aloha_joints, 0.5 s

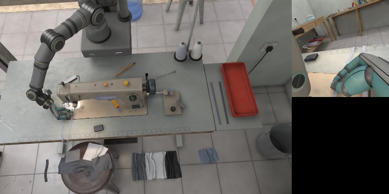R joints 41 75 -2 63 69 74 -56, 517 -160 774, -8 88 -47, 99 0 -16, 0, tips 13 32 104, 14 45 105, 6 37 55. Torso joints 521. Base. Camera 990 253 1942, -43 0 -91, 6 100 -2
[0.716, 1.310, -0.034, 1.102, 1.202, 1.284, -0.982, 0.00, 0.013, 0.032, 0.104, 0.014, 0.045, 0.105, 0.006, 0.037, 0.055, 0.521, 0.000, 0.000, 0.000]

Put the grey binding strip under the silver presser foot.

[0.630, 1.233, -0.112, 1.166, 1.179, 1.226, -0.902, 0.00, 0.013, 0.037, 0.103, 0.014, 0.040, 0.103, 0.006, 0.037, 0.055, 0.521, 0.000, 0.000, 0.000]
